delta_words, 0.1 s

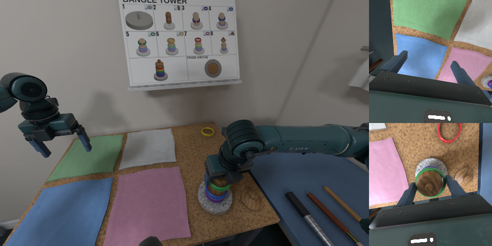R 110 391 256, -4 98 20, 98 0 21, 74. L -376 326 315, 0 100 0, 98 0 21, 110. Base. Head -12 35. Camera 1307, 0 57 82, 100 0 0

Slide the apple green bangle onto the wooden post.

R down 6 close 4 L right 0 B500500500 E500501
